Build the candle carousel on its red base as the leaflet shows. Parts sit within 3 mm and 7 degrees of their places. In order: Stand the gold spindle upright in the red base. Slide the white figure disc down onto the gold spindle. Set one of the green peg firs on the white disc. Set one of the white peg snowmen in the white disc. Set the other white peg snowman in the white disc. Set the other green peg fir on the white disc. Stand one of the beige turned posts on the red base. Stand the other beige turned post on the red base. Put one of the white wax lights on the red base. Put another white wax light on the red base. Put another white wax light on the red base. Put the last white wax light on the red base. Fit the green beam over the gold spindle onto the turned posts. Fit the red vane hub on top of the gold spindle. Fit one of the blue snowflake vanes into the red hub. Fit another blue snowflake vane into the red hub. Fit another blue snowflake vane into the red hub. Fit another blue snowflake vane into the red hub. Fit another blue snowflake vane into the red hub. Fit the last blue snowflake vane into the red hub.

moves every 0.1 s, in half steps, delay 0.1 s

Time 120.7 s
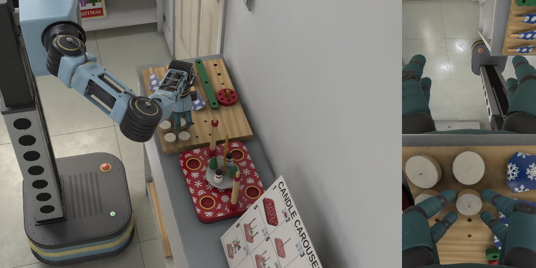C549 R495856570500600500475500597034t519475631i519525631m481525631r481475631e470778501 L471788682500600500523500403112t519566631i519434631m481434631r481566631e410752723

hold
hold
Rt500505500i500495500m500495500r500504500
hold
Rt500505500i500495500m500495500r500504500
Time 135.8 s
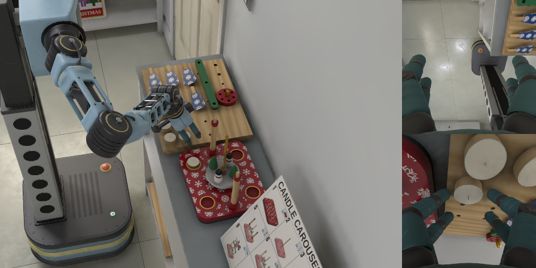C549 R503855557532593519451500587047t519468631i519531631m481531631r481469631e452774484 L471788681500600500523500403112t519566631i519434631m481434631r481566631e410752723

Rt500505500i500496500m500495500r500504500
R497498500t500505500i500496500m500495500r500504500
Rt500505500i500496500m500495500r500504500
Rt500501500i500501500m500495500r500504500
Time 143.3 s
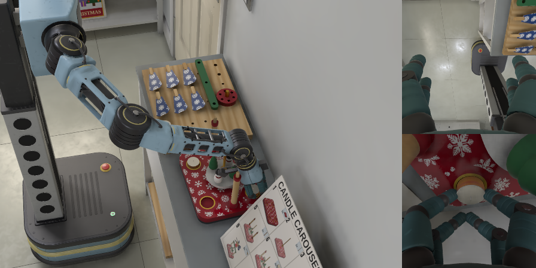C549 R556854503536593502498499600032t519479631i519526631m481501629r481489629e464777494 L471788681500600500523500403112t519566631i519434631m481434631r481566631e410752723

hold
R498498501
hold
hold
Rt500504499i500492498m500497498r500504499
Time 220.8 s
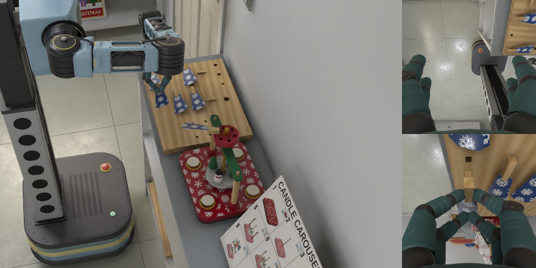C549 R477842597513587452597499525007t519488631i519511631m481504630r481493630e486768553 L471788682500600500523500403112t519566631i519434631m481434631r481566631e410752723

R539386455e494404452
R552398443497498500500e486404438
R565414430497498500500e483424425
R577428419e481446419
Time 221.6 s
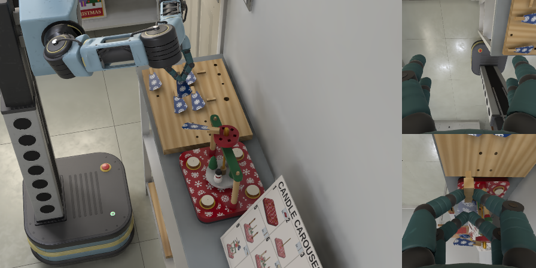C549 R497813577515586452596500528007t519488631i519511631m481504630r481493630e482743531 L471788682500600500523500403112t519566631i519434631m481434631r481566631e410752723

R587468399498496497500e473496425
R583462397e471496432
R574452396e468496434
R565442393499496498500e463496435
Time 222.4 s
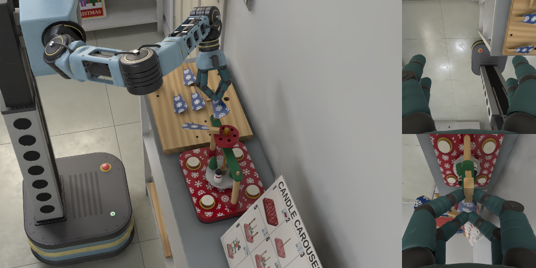C549 R522797543517586452595499532007t519488631i519511631m481504630r481493630e471741506 L471788682500600500523500403112t519566631i519434631m481434631r481566631e410752723

R534442379
R531452376
R529472380
R526492385
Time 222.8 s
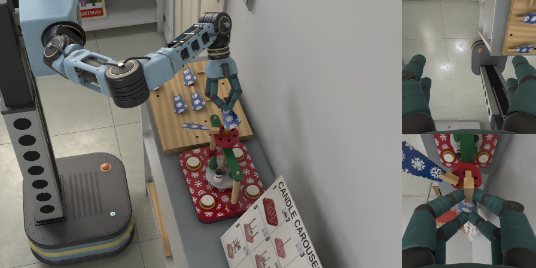C549 R528788524517586452595499532007t519488631i519511631m481504630r481493630e463743496 L471788682500600500523500403112t519566631i519434631m481434631r481566631e410752723

R522522406
R514546429
R509556458
R504550479
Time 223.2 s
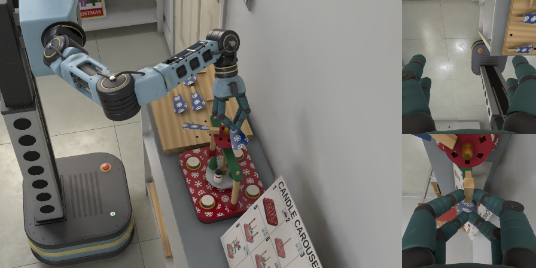C549 R532789507517586452595499532007t519488631i519511631m481504630r481493630e459747491 L471788681500600500523500403112t519566631i519434631m481434631r481566631e410752723

R501532492
R498516497
hold
hold
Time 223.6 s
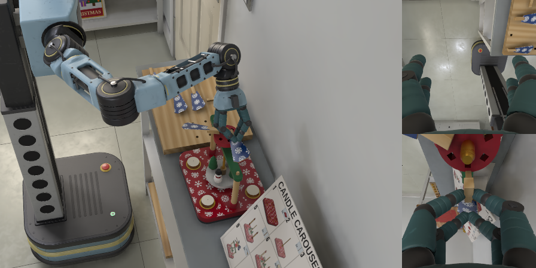C549 R533796504517585451595499532007t519488631i519511631m481504630r481493630e459750490 L472788681500600500523500403112t519566631i519434631m481434631r481566631e410752723

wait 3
R497498502
hold
R497498502
R497498502
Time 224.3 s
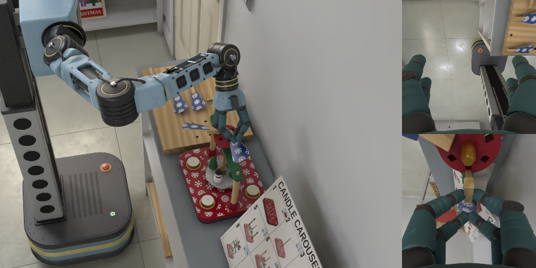C549 R533796504518585451595499532007t519488631i519511631m481504630r481493630e459750490 L471788681500600500523500403112t519566631i519434631m481434631r481566631e410752723

hold
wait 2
R496500501499500496500
R492504503498502491500
R491508504498502487500
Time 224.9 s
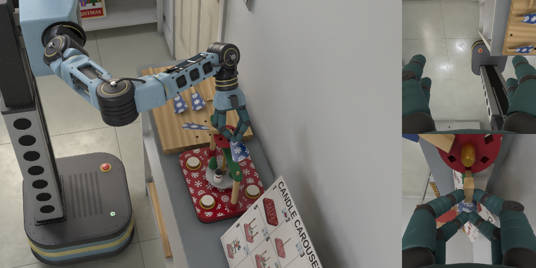C549 R533796505518585451595499532007t519488631i519511631m481504630r481493630e458750490 L471788681500600500523500403112t519566631i519434631m481434631r481566631e410752723

R492510503
R496510501
R497510500
R497510500
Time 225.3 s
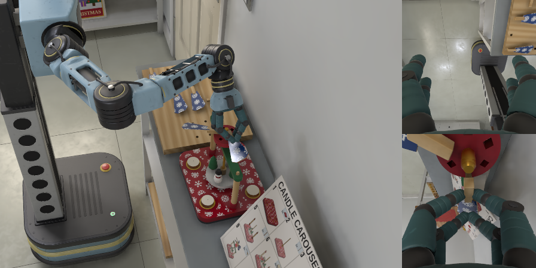C549 R532798505522584450595493531007t519488631i519511631m481504630r481493630e457751488 L471788681500600500523500403112t519566631i519434631m481434631r481566631e410752723

R497510500
R498510501
R498510501
R498510501
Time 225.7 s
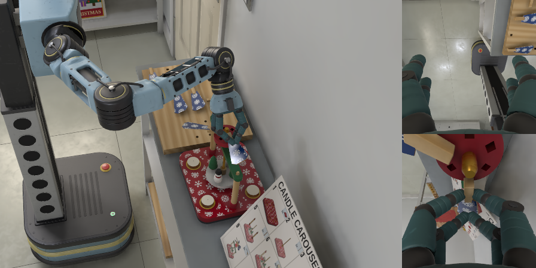C549 R532800505522584450595494531007t519488631i519511631m481504630r481493630e457752488 L471788681500600500523500403112t519566631i519434631m481434631r481566631e410752723

R499510498
R499510498
hold
hold
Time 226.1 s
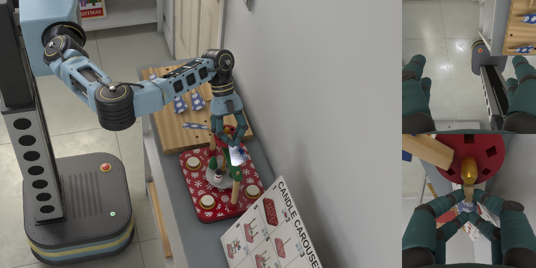C549 R532802505522584450595494531007t519488631i519511631m481504630r481493630e457753488 L471788681500600500523500403112t519566631i519434631m481434631r481566631e410752723

hold
Rt500510496i500484493m500487493r500513494
Rt500504498i500493497m500494497r500506497
Rt500499500i500501500m500501500r500499500
Rt500497500i500503500m500503500r500497500
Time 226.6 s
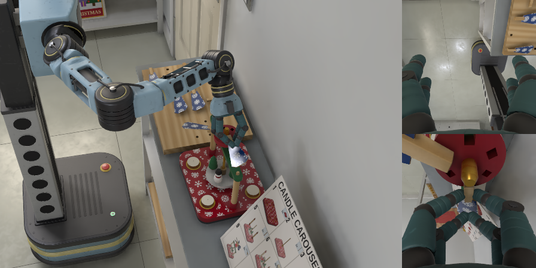C549 R532802505522584450595494531008t519488631i519512632m481505630r481493630e457753488 L471788681500600500523500403112t519566631i519434631m481434631r481566631e410752723

Rt500496500i500504500m500504500r500496500
Rt500493500i500507499m500511500r500491500
Rt500496500i500505499
Rm500508500
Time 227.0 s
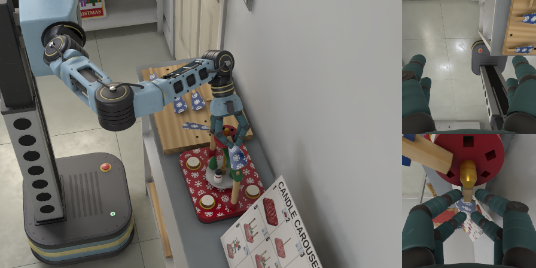C549 R532802505522584450595494531019t519482631i519517631m481512631r481487630e457753488 L471788681500600500523500403112t519566631i519434631m481434631r481566631e410752723

Rr500497500
Rm500502500
R497496500
R497488500
R497474502r500499500e500486503
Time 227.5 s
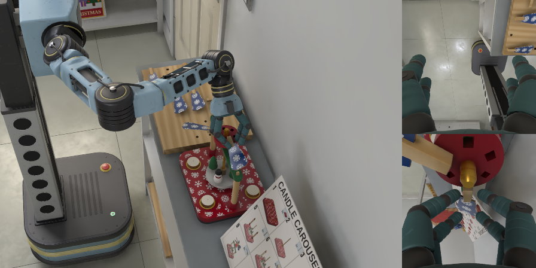C549 R532802505522584450595494531022t519481631i519519631m481518631r481482631e457753488 L471788681500600500523500403112t519566631i519434631m481434631r481566631e410752723

R495458506
R490446517
R480452543
R468468574
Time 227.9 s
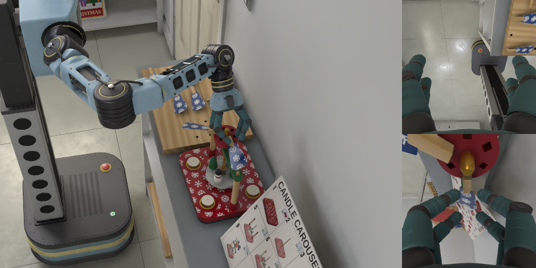C549 R532797506523584450595493531022t519481631i519519631m481518631r481482631e457751489 L471788681500600500523500403112t519566631i519434631m481434631r481566631e410752723

R455492607501500502500
R445512629500502503500e543474543
R439526641501502504500e552470559
R436534647501504504500e559470571
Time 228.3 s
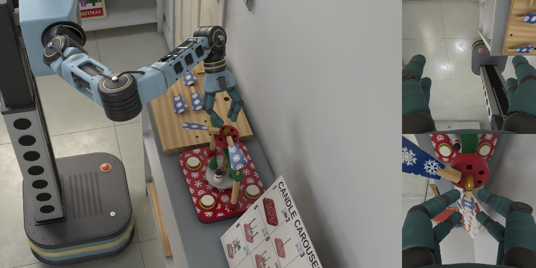C549 R526794521522584450595494531022t519481631i519519631m481518631r481482631e461747493 L471788681500600500523500403112t519566631i519434631m481434631r481566631e410752723

R435540650e562474581
R435542650504504505500e564482592
R435542650e563488603
R434542648504504505500e560494613
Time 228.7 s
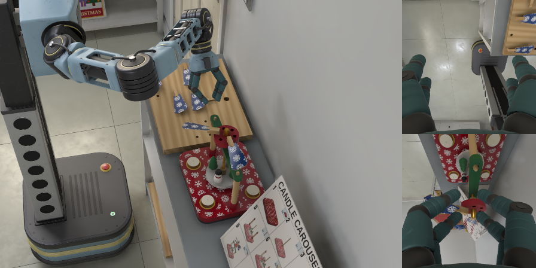C549 R516799546520584449595495530022t519481631i519519631m481518631r481481631e471742505 L471788682500600500523500403112t519566631i519434631m481434631r481566631e410752723

R434542651504502505500e551490624
R435542650504502505500e541488634
R434546648504502505500e532496639
R434550645505504504500e525512642
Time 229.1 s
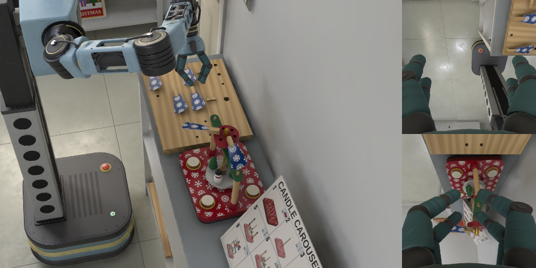C549 R505806570518585450596497528022t519481631i519519631m481518631r481481631e480740526 L471788682500600500523500403112t519566631i519434631m481434631r481566631e410752723

R440564636505504504500
R446578621
R456594598505502504500
R464608575
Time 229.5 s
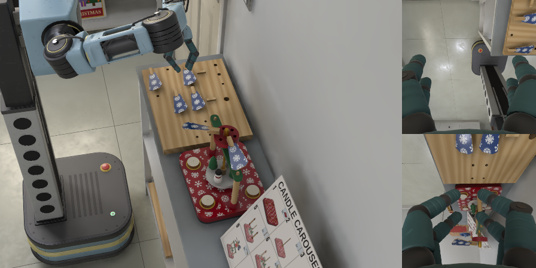C549 R496816593515585450596498526022t519481631i519519631m481518631r481482631e484744548 L471788682500600500523500403112t519566631i519434631m481434631r481566631e410752723

R474620552504502502500
R483626533
R489610518
R494584509503500500500
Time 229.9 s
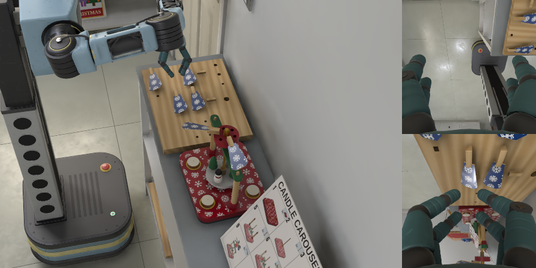C549 R491835604513586450597500525022t519481631i519519631m481518631r481482631e484756561 L471788682500600500523500403112t519566631i519434631m481434631r481566631e410752723

R497550502
hold
R498508497
hold
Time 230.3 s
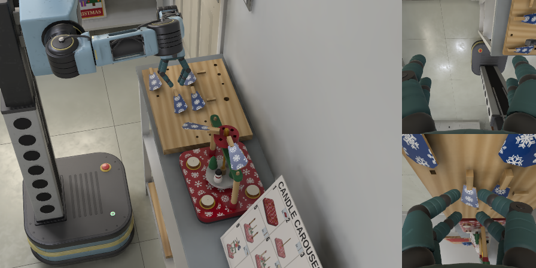C549 R490845606513586451597500525022t519481631i519519631m481518631r481482631e484763564 L471788682500600500523500403112t519566631i519434631m481434631r481566631e410752723

hold
R499500498
R499502496
R504506485501500502500
R507516472
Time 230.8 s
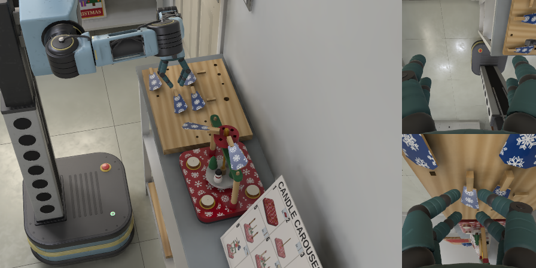C549 R490846605513586451597500525022t519481631i519519631m481518631r481482631e484763564 L471788682500600500523500403112t519566631i519434631m481434631r481566631e410752723

R508530471
R506540475
R504540485
R500534493
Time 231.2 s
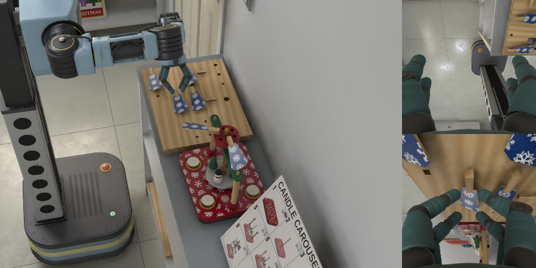C549 R492850602512587451597500525022t519481631i519519631m481518631r481482631e484765561 L471788682500600500523500403112t519566631i519434631m481434631r481566631e410752723

hold
hold
hold
hold
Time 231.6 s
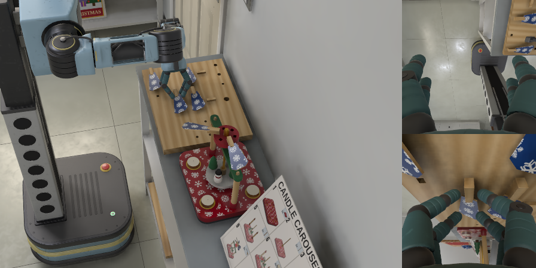C549 R492855601512586451597500525022t519481631i519519631m481518631r481482631e484768562 L471788682500600500523500403112t519566631i519434631m481434631r481566631e410752723

R499500498
Rt500501500i500499500m500499500r500501500
Rt500504500i500496500m500496500r500504500
hold
Rt500504500i500496500m500496500r500504500
Rt500504500i500496500m500496500r500504500
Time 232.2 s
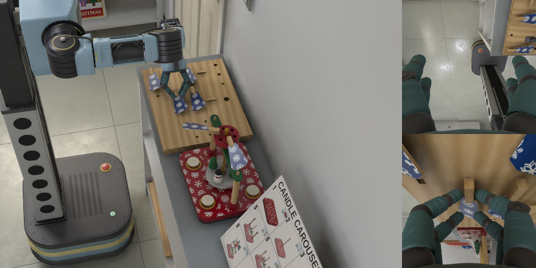C549 R492855601512587451597500525015t519485631i519516631m481515631r481485631e484768562 L471788682500600500523500403112t519566631i519434631m481434631r481566631e410752723

Rt500504500i500496500m500496500r500504500
Rt500504500i500496500m500496500r500504500
Rt500499500i500501500m500496500r500504500
Rm500496500r500504500
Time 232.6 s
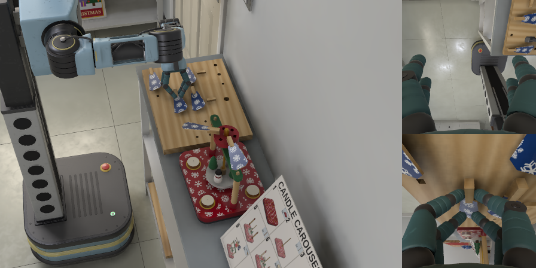C549 R492855601512587451597500525009t519488631i519514631m481510631r481489631e484768562 L471788682500600500523500403112t519566631i519434631m481434631r481566631e410752723

Rm500496501r500504501
Rm500496500r500504500
Rm500498500
Rt500505499i500493498m500494497r500506497
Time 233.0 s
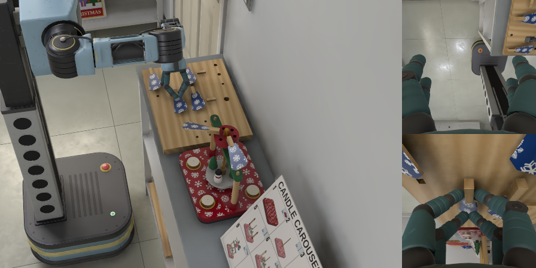C549 R492855601512587451597500525012t519486631i519515631m481507631r481493631e484768562 L471788682500600500523500403112t519566631i519434631m481434631r481566631e410752723

Rt500504500i500495500m500497500r500503500
Rt500500501i500501500m500499500r500501500
Rt500503498i500495498m500493497r500507497
Rt500507496i500488494m500487493r500513493
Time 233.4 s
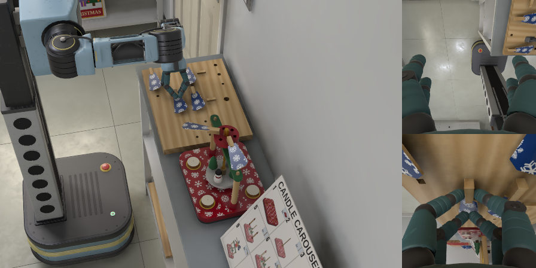C549 R492855601512587451597500525010t519488632i519514631m481507632r481493632e484768562 L471788682500600500523500403112t519566631i519434631m481434631r481566631e410752723

Rt500510495i500484493m500483491r500517491
Rr500516492
Rt500508497
hold
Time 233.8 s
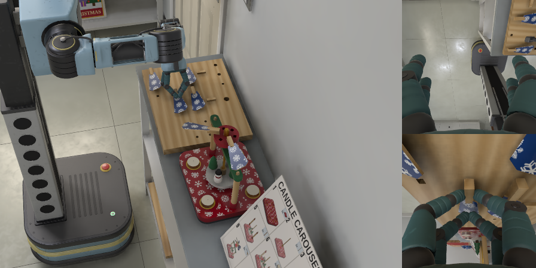C549 R492855601512587451597500525007t519489630i519512630m481505631r481494631e484768562 L471788682500600500523500403112t519566631i519434631m481434631r481566631e410752723

hold
hold
hold
R499500496
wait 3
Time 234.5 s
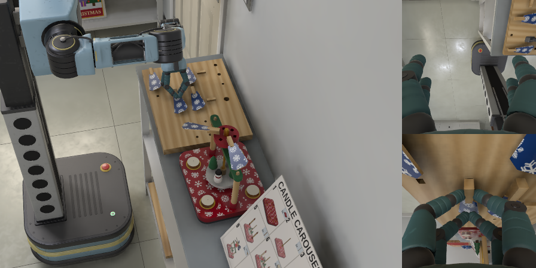C549 R492855601512587451597500525007t519489630i519512630m481505631r481494631e484768562 L471788682500600500523500403112t519566631i519434631m481434631r481566631e410752723

R498488497
R498474497
R499460496
R499446496500496500500
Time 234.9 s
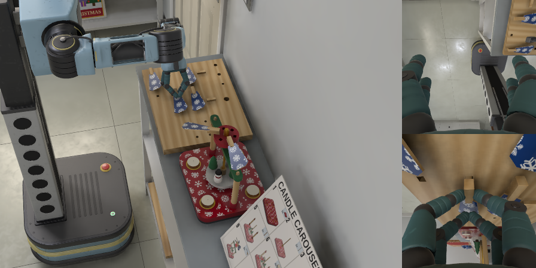C549 R492853601512587452597500525007t519489630i519512630m481505631r481494631e484767561 L471788682500600500523500403112t519566631i519434631m481434631r481566631e410752723

R501422494500486500500e502446483
R504398492500476500500
R508384484500464500500
R513382478498456501500
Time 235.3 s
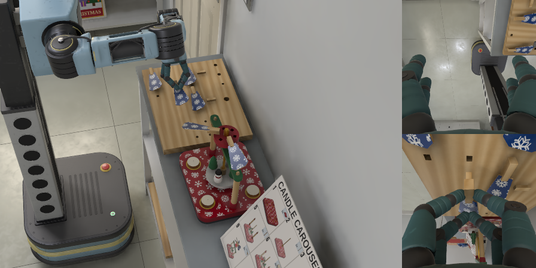C549 R492842600515587453595500531007t519489630i519512630m481505631r481494631e485759558 L471788682500600500523500403112t519566631i519434631m481434631r481566631e410752723

R519392468497452500500
R523404460497452500500
R527418452497450500500e487440430
R530432447497450500500e484448419
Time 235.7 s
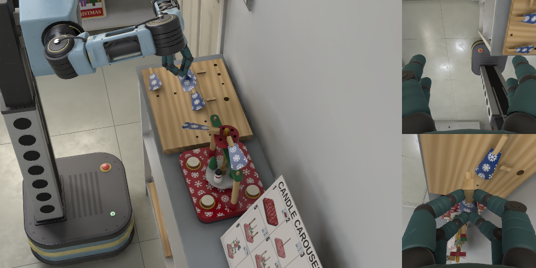C549 R496823596527587458584500555007t519489630i519512630m481505631r481494631e484747548 L471788682500600500523500403112t519566631i519434631m481434631r481566631e410752723

R532444443497450500500
R533454440497450500500
R534460436497452500500
R534466436499450498500
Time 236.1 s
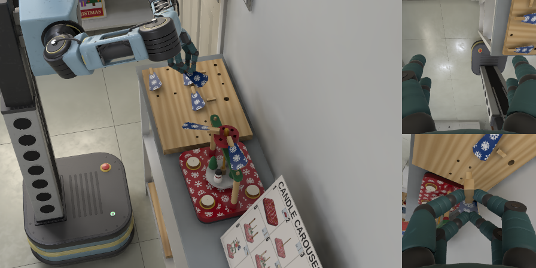C549 R501813588538586467564501577007t519489630i519512630m481505631r481494631e481740533 L471788682500600500523500403112t519566631i519434631m481434631r481566631e410752723

R534472436499450498500
R534476436499450498500
R533476437496450498500
R533476437498450497500
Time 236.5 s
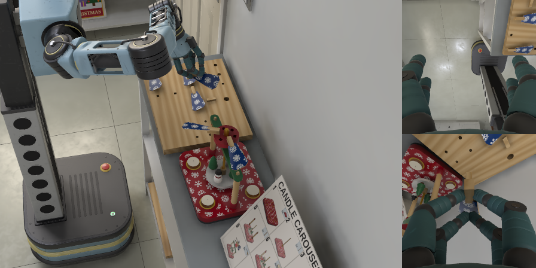C549 R508808577546586480539501592007t519489630i519512630m481505631r481494631e476739515 L471788682500600500523500403112t519566631i519434631m481434631r481566631e410752723

R533478437498450497500
R533476437499450498500
R532476436499450498500
R533476435499450498500
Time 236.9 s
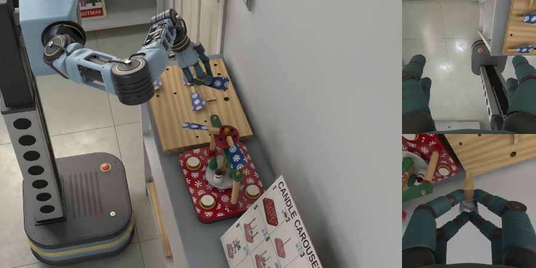C549 R514804567551586493511501599007t519489630i519512630m481505631r481494631e466744498 L471788682500600500523500403112t519566631i519434631m481434631r481566631e410752723

R533476435498450497500
R535476433498450497500
R535474433498450497500
R535474431498450497500
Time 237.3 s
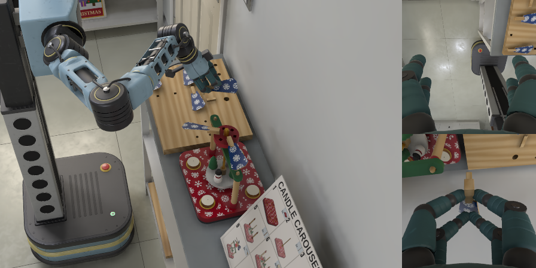C549 R520801557552585508482502598007t519489630i519512630m481505631r481494631e454752486 L471788681500600500523500403112t519566631i519434631m481434631r481566631e410752723

R537472427498450497500
R539472423499450498500
R543472415500450497500
R545474411500452497500
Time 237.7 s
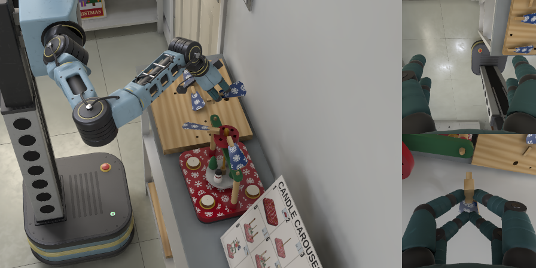C549 R526796545548585522455502589007t519489630i519512630m481505631r481494631e445759480 L471788681500600500523500403112t519566631i519434631m481434631r481566631e410752723

R547484407499456496500
R545498411498460497500
R532514433498470497500
R520522460499482498500
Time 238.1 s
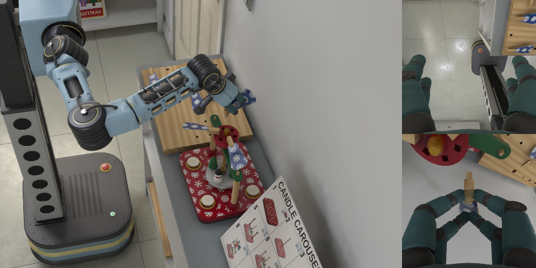C549 R534794530541584535433502574007t519489630i519512630m481505631r481494631e443761479 L471788681500600500523500403112t519566631i519434631m481434631r481566631e410752723

R507520482499490498500
hold
R499502498499500498500
hold
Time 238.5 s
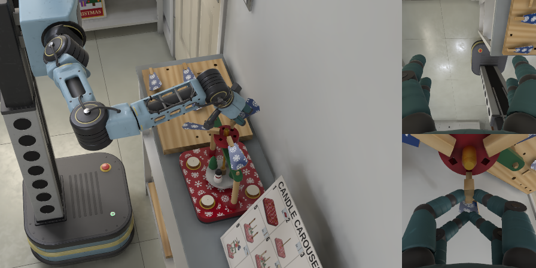C549 R537797525538584538427503568007t519489630i519512630m481505631r481494631e444761480 L471788681500600500523500403112t519566631i519434631m481434631r481566631e410752723

hold
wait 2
R497498502
R495498504
hold
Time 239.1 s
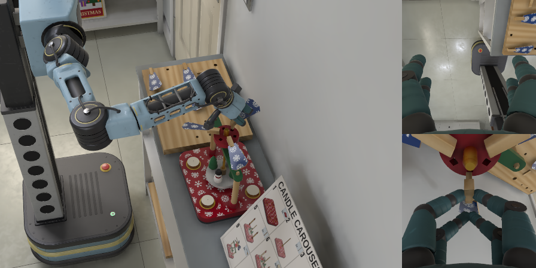C549 R537797525539584537427503568007t519489630i519512630m481505631r481494631e444761480 L471788681500600500523500403112t519566631i519434631m481434631r481566631e410752723

R497498502
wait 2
R497500500503500500500
R498504497509500498500
R498508497510502497500
